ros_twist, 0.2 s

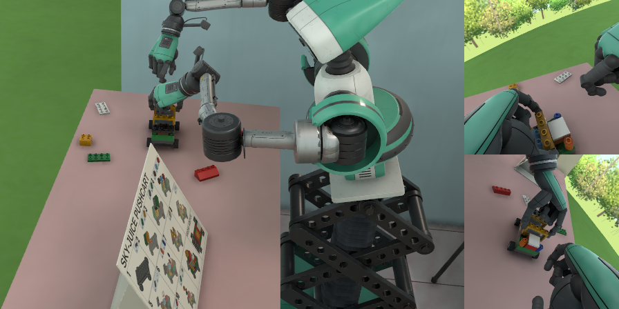R 573 -328 112, 0 -1 -100, 25 97 -1, 26, tips 16 18 106, 16 76 108, 6 43 74, -10 40 66, -21 39 60. L 561 -191 93, 7 -39 -92, -99 -11 -3, 39, tips 16 -11 124, 15 -83 125, 6 -45 63, -10 -43 56, -22 -42 51. Base. Camera 349 1708 1251, 0 -82 -57, -100 -6 8

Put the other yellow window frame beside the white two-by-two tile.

right_twist: {linear: {x: 0.000, y: 0.000, z: 0.000}, angular: {x: 0.00, y: 0.00, z: 0.00}}
right_gripper: {position: 0.026}
right_thumb: {thumb_x: 0.000, thumb_y: 0.000, thumb_z: 0.000}
right_index: {index_x: 0.000, index_y: 0.000, index_z: 0.000}
right_middle: {middle_x: 0.000, middle_y: 0.000, middle_z: 0.000}
right_ring: {ring_x: 0.000, ring_y: 0.000, ring_z: 0.000}
right_little: {little_x: 0.000, little_y: 0.000, little_z: 0.000}
left_twist: {linear: {x: 0.002, y: -0.005, z: -0.008}, angular: {x: 0.00, y: 0.00, z: 0.00}}
left_gripper: {position: 0.024}
left_thumb: {thumb_x: 0.000, thumb_y: 0.000, thumb_z: 0.000}
left_index: {index_x: 0.000, index_y: 0.000, index_z: 0.000}
left_middle: {middle_x: 0.000, middle_y: 0.000, middle_z: 0.000}
left_ring: {ring_x: 0.000, ring_y: 0.000, ring_z: 0.000}
left_little: {little_x: 0.000, little_y: 0.000, little_z: 0.000}
cmd_vel: {linear: {x: 0.000, y: 0.000}, angular: {z: 0.00}}
